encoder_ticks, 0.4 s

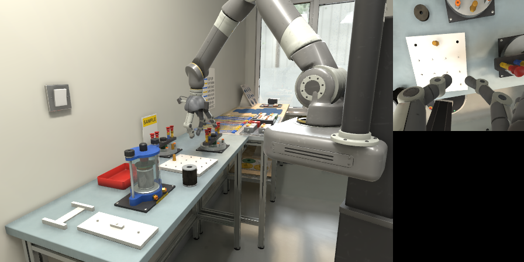R joints 7 30 4 107 -16 44 71, 609 -39 995, 10 -2 -99, 14 -99 4, 25, tips 0 -25 176, 30 124 157, 0 23 178, -30 125 157. Torso joints 828. Base. Camera -173 772 1257, 67 -71 -22, -73 -69 -3
2123,2386,2089,3268,1867,2544,2853,25,0,-25,176,30,124,157,0,23,178,-30,125,157,828,0,0,2048

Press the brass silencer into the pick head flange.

2038,2526,2095,3084,1818,2664,2906,25,0,-25,176,30,124,157,0,23,178,-30,126,156,827,0,0,2048
